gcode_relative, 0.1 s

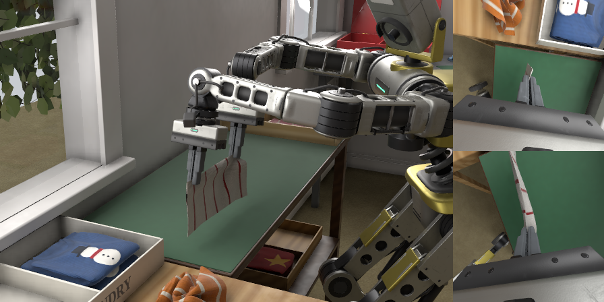R 489 106 160, 13 21 -97, 86 -51 0, 2. L 588 271 160, 13 21 -97, 85 -52 0, 2. Base. Camera 582 1523 678, -5 -94 -34, -100 5 1

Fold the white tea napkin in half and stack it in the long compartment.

T1 G91 G1 X-8.8 Y-2.7 Z7.0 A0.1 B-0.1 C-0.7 S0.0
T2 G91 G1 X-7.2 Y-3.6 Z6.8 A0.0 B-0.2 C-0.4 S0.0
